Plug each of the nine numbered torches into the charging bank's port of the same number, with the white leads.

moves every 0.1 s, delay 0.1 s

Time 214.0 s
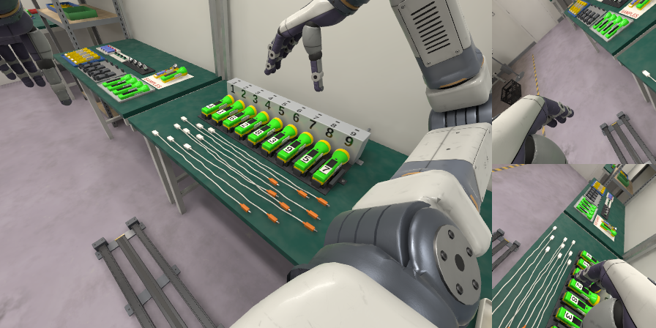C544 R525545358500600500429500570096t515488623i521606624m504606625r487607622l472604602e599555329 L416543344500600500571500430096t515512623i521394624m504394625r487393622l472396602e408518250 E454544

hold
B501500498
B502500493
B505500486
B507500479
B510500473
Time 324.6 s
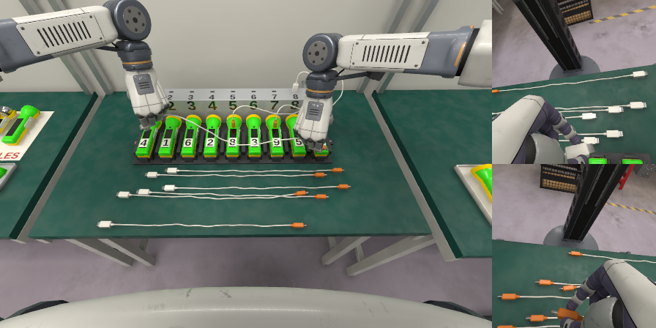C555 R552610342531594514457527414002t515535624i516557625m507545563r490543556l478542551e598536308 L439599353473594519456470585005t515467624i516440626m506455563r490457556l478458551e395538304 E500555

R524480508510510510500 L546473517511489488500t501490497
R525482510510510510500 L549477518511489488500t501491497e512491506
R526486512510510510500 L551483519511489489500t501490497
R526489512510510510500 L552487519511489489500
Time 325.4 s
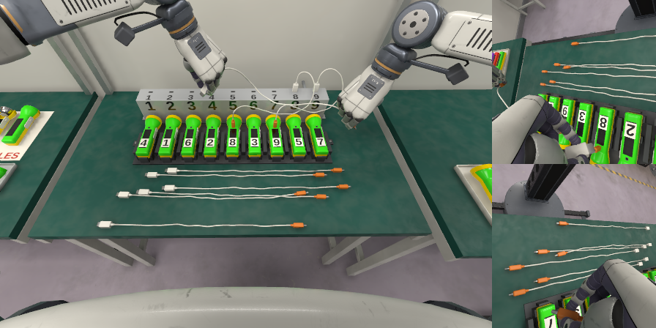C555 R571600352512593535428532438002t515535624i516557625m507545563r490543556l478542551e622535287 L479586368492591541425468557005t515467624i516440625m506455563r490457556l478458551e406534310 E500555

R531505518510510510500 L554503520511490489500t502482494i503518494e523504511
R531508518510510510500 L554503520511490489500i502518493e525504511
R531508519510510511500 L553504521511490489500e527505511
R531508519511510511500 L552508524511490489500e530507511
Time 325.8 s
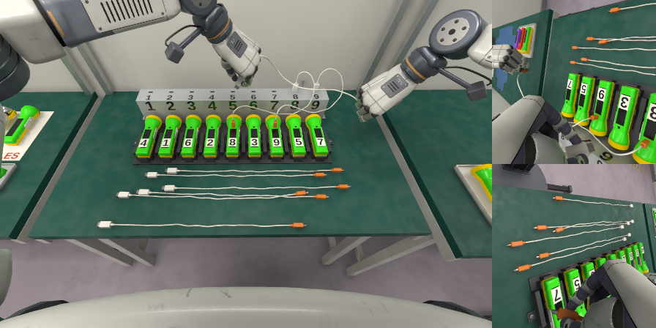C555 R582602359505589546416529453002t515535624i516557625m507545563r490543556l478542551e629540279 L500586376498585552413473542004t515466624i516440626m506455563r490457556l478458551e415535314 E500555

R531508519511511510500 L548512529512489489500e529509509
R529509519511511510500 L542516534512489488500e530512509
R522510519510510510500 L534521539512489488500
R511511519511510510500 L526526543512489488500
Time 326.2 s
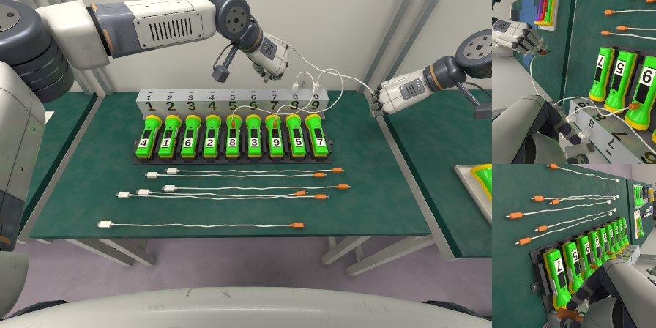C555 R594605367501582558407522470002t515535624i516557625m507545563r490543556l478542551e633545273 L519590388502577564405482525004t515467624i516440625m506455563r490457556l478458551e427538319 E500555

R494513517510509509500t502507498 L519530544512489489500
R476515515509509509500t502508497i501492497 L513533541511490490500
R461515512508508508500t502510497i502490497e497506507 L509534533510491491500
R453513509507507507500t501512497i502488496e494504511 L504536523508493493500
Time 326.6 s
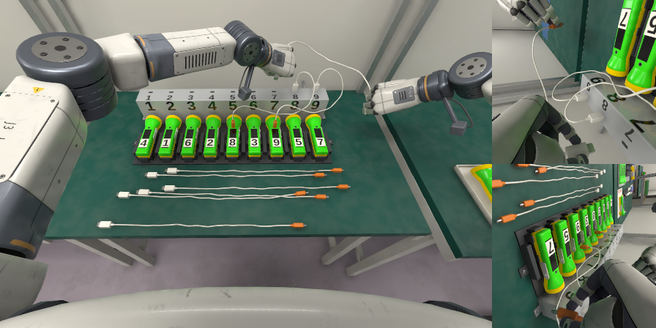C555 R592609373499575567403515482002t516535624i516557625m507545563r490543556l478542551e634550271 L526599402503568573401493511004t515467624i516440625m506455563r490457556l478458551e439548321 E500555

R451512508506505505500t501514496i502487495e492503515 L501532514506495496500
R451513507506505505500t501515495i502485494e490504518 L499525508504497498500
R456517507506505505500t501513496i502487495m500500499 L499514505503498499500t502485495i503515494
R464521507506505506500t501511496i502489496 Lt501491497i502510497
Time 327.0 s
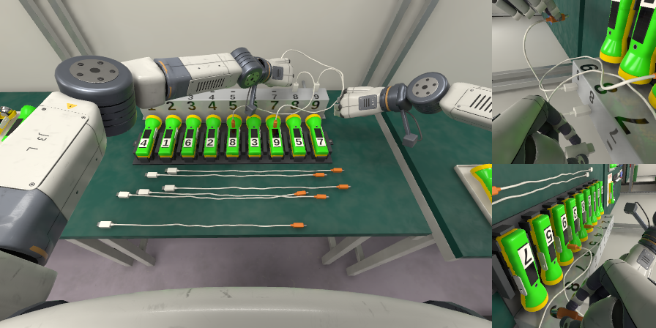C555 R572615377499568574401507493001t515535624i516557625m507545563r490543556l478542551e631551277 L527611409502561579400499503004t515467624i516440625m506455563r490457556l478458551e444556321 E500555

R475525508505505505500t501509497i501491497 L500502500t501492498i501508498
R487527508504504505500t501508497i501492497 L500501500500500500500t501492498
R496524507503503503500t501507498i501493498
R500519504503502502500
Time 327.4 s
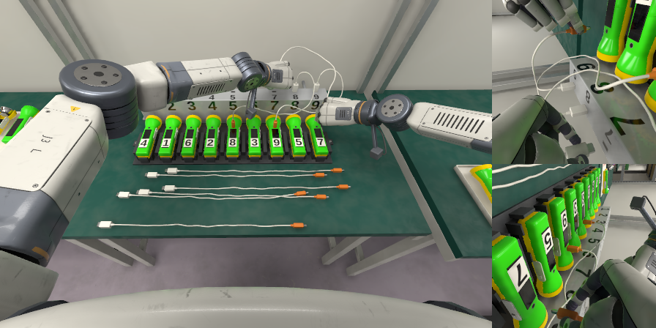C555 R563623380500564577400501498001t515535624i516557625m507545562r490543556l478542551e627558282 L527612409502561580400500502005t515467624i515440626m506455563r490457556l478458551e445558321 E500555

R501510502502502501500
hold
hold
R499500500
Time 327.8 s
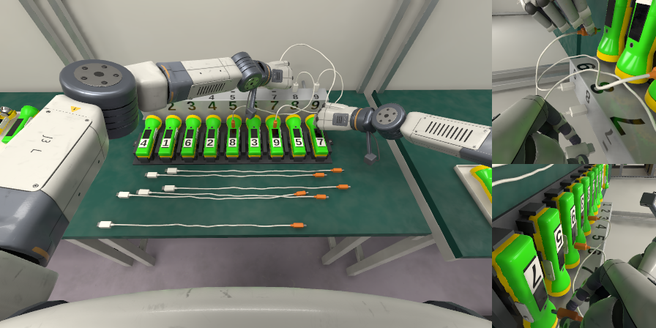C555 R563628382501562579400499501002t516535624i516557626m507545562r490543556l478542551e626563282 L527612409502561580400500502005t515467624i515440626m506455563r490457556l478458551e445558321 E500555

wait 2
R500501500501499501500 L499502500500499499500
R499502500502499501500 L499505500500499498500
R499505499503499502500 L499508501501498498500
R499505500504499502500 L499509501501498498500
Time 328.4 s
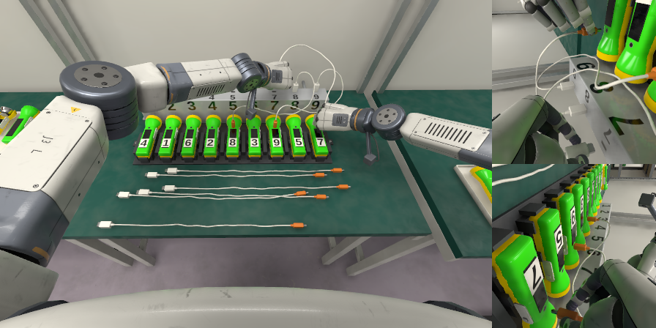C555 R563628382499561579400499500002t516535624i516557626m507545562r490543556l478542551e626566281 L527613409502561580400501501005t515467624i515440626m506455563r490457556l478458551e444559321 E500555

R500507500 L499509501501498498500e500508499
R500507500 L499508500e501505500
R499505500 L500506500500499499500e501504499
R500504500499500501500 L499504501499499499500e502502500
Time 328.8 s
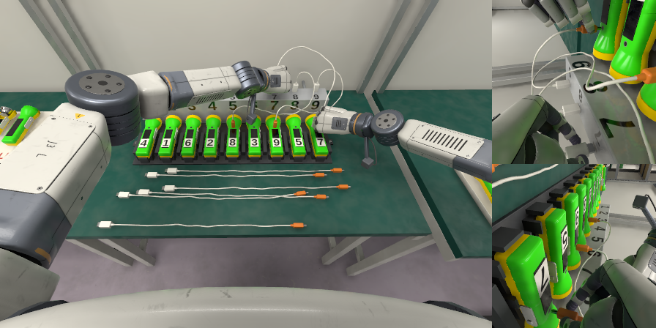C555 R563630382498558582400497499002t516535624i516557626m507545562r490543556l478542551e626571279 L527616410501560580400503499005t515467624i515440626m506455563r490457556l478458551e444562320 E500555

R500503501 L499503502495499499500e506495501
R501504501499500502500 L499503504492499499500t502489497i502512496
R501504501499500501500t501508498i501492497m500500501 L498503503496499500500t502487496i502514495e503497500
Rt502510497i502490496 L499505500503500500500t503486495i503516494e496505499
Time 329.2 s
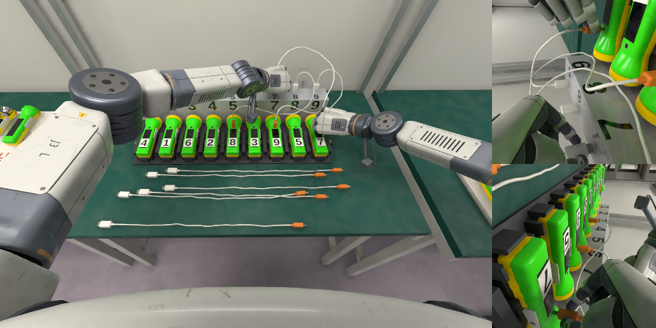C555 R563631382497558581400496499001t515535624i516557626m507545562r490543556l478542551e626573279 L527617411501564577400505498005t514467624i515440626m506455563r490457556l478458551e446560321 E500555

Rt502512496i502488495 L500506497508501500500t503484495i503517494e490517498
Rt502513496i502486495 L500505497507501500500t503482494i503518493e490518497
Rt503515495i503485494 L500504500501500500500e499502500
Rt503516494i503483493m500500499 L499502503497499500500e506485502
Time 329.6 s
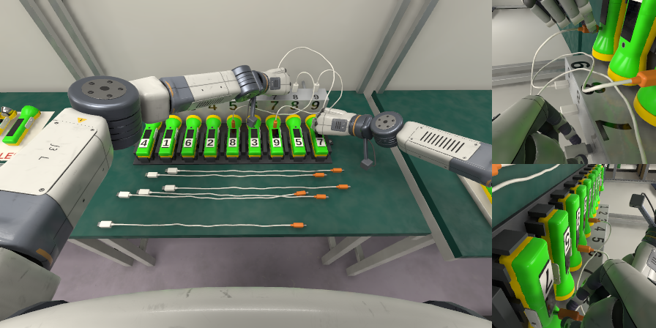C555 R563632382497559581400495499001t514535624i516557625m507545563r490543556l478542551e626573279 L527618410502558581400505499004t514467624i516440625m506455563r490457556l478458551e444565320 E500555

L498501504t504482494e507484503
Rt504516494 Le504493502
L499502501499500500500
hold
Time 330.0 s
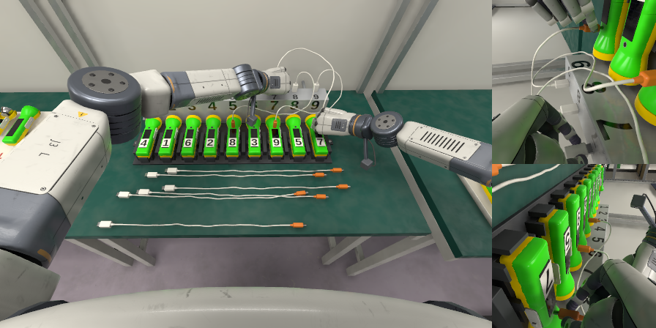C555 R563632382497559581400495499000t514536623i516557625m507545562r490543556l478542551e626573279 L527617410502560580400505498004t514467624i516440625m506455563r490457556l478458551e445561321 E500555

hold
hold
hold
hold
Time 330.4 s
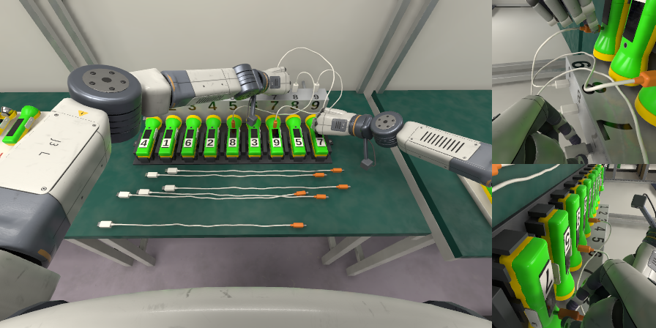C555 R563632382497559581400495499000t515536623i516557625m507545562r490543556l478542551e626573279 L527617410502561579400506498004t514467624i516440625m506455563r490457556l478458551e446560321 E500555

R501503502497500502500 L499504502496499500500e506495501
R502503502495500503500 L498504504493498499500e510491501
R502504503494500504500 L498504506490497499500e511497500
R502505503493500503500 L498506506488497499500e508511498
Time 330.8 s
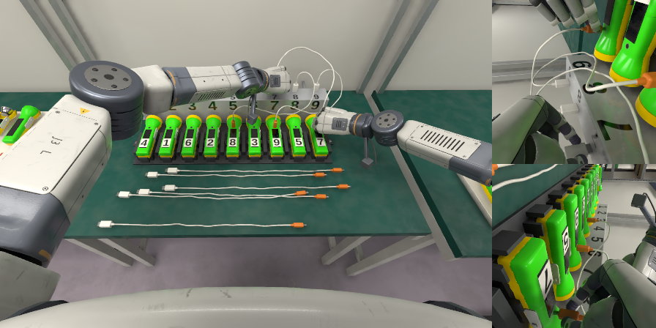C555 R563632382495561579400493499000t514536623i516557625m507545562r490543556l478542551e626573280 L527617411501564577400506497004t514466624i516440625m506455563r490457556l478458551e447558321 E500555

R501506503495500503500 L498506505493498499500e505509499
R501505502498500501500 L498507502500499500500
R501506501 L500509498504500501500t505483494e498494500
R501506501501500500500 L503512494504502501500e492511499
